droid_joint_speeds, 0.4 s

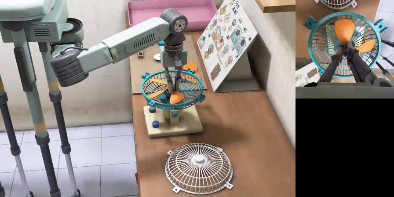R joints 83 110 -73 110 -65 98 112, 618 -166 181, 0 0 -100, -98 -18 0, 11. Torso joints 609. Base. Camera 578 -1473 1084, -3 81 -59, 100 2 -3

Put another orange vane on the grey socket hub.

[0.00, 0.00, 0.00, 0.00, 0.00, 0.00, 0.00, 0.78, 0.000, 0.000, 0.000, 0.000]
